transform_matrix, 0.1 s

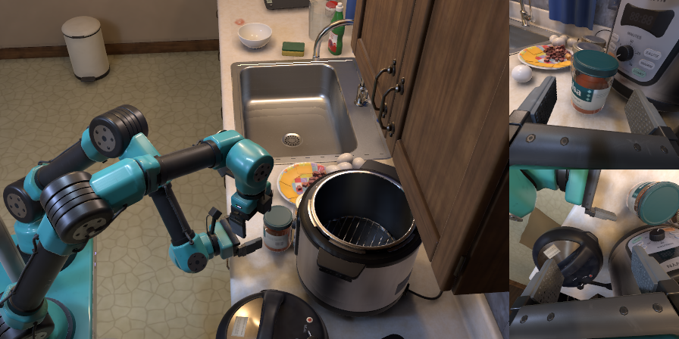R 614 -143 260, 0 1 -100, 74 67 1, 94. L 624 -54 101, 97 25 -3, 25 -97 0, 94. Camera 450 -1009 1291, 14 70 -70, 98 -20 0
right matrix: -0.669 0.743 0.005 0.614 0.743 0.669 0.007 -0.143 0.002 0.008 -1.000 0.260; gripper: 0.094
left matrix: 0.029 0.255 0.967 0.624 0.008 -0.967 0.254 -0.054 1.000 0.001 -0.030 0.101; gripper: 0.094

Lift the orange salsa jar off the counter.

left matrix: 0.029 0.254 0.967 0.630 0.008 -0.967 0.254 -0.052 1.000 0.001 -0.030 0.096
